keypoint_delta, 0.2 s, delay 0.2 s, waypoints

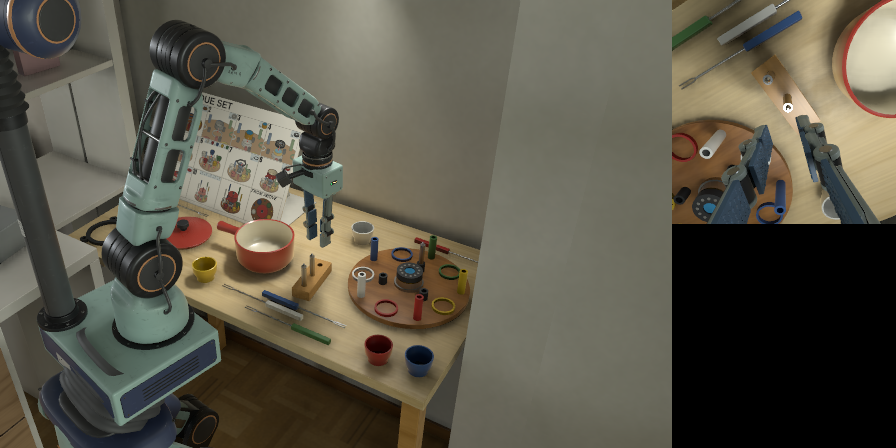R -29 856 1241, 1 100 1, -71 0 70, 30. Base. Camera 997, 1 56 83, 100 -1 0

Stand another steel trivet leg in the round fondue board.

R486513498499500500498500499 B500500500
